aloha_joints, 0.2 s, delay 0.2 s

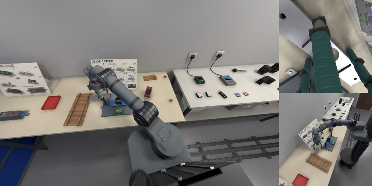R joints -29 -8 68 49 -18 73 -72, 600 385 15, -1 3 -100, 100 -5 -1, 97. Torso joints 795. Base. Head -13 54. Camera 12 152 760, 58 -14 -80, -23 -97 0
[-0.505, -0.131, 1.190, 0.860, -0.318, 1.269, -1.252, 0.76, 0.795, 0.000, 0.000, 0.000, -0.233, 0.935]

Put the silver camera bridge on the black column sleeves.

[-0.505, -0.131, 1.189, 0.860, -0.317, 1.268, -1.252, 0.56, 0.795, 0.000, 0.000, 0.000, -0.233, 0.935]
